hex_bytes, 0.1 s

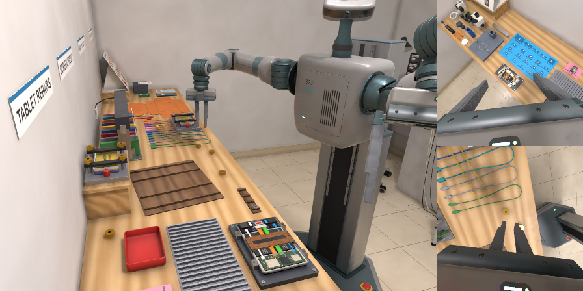R -75 484 1405, 0 100 1, 99 0 -11, 23. L 294 258 394, -19 88 -44, -91 0 41, 128. Base. Camera 1361, 0 39 92, 100 -1 0

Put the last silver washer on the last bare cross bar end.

6DE854801800800800D1F800800800800800800000800800800
